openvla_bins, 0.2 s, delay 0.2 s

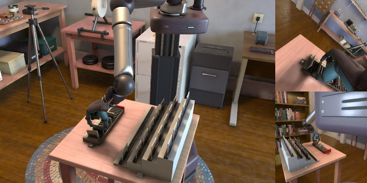R -163 141 1061, -1 86 51, -94 -19 29, 29, tips 15 16 124, 14 76 125, 6 45 63, -10 43 56, -22 42 51. Base. Camera 720, 2 -86 -51

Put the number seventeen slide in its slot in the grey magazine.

128 128 128 128 128 128 37 128 127 128 128 129 129 128 128 128 128 128 128 128 128 128 128 128 128
